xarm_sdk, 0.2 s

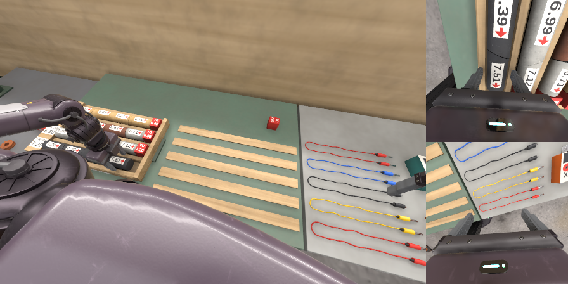R 409 -367 257, 0 0 -100, -1 -100 0, 110. L 218 508 54, 0 0 -100, 98 21 0, 63. Base. Head 26 57. Camera 116 32 651, 49 24 -84, 43 -90 0
right.set_servo_cartesian([408.5, -367.3, 257.4, 180.0, 0.0, -0.4])
right.set_gripper_position(850)
left.set_servo_cartesian([217.9, 508.0, 53.7, -179.8, 0.2, 102.0])
left.set_gripper_position(486)
base.move(0.0, 0.0, 0.0)
head.move(25.8, 56.9)

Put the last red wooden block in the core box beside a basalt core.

right.set_servo_cartesian([408.3, -367.6, 257.4, 180.1, 0.0, -0.4])
left.set_servo_cartesian([220.3, 506.3, 84.4, -179.8, 0.2, 101.7])
